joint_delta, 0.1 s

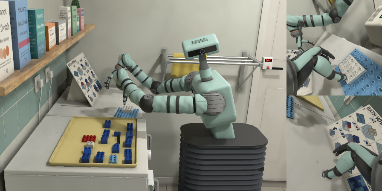R joints 65 48 17 73 99 -129 16, 640 -415 926, -1 0 -100, 86 51 -1, 64, tips 13 1 104, 18 78 105, 3 78 105. L joints 101 15 -50 62 119 -91 -7, 548 -151 913, 0 0 -100, 13 99 0, 40, tips 15 -3 105, 13 -75 106, 5 -37 63. Torso joints 126. Base. Camera 497 1695 1527, -3 -95 -30, -100 2 4

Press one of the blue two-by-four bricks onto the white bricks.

R500498500497497502497501t499500500i500500500m500500500 L478575517551530472512508t498505499i500495500m500500500 B500500500
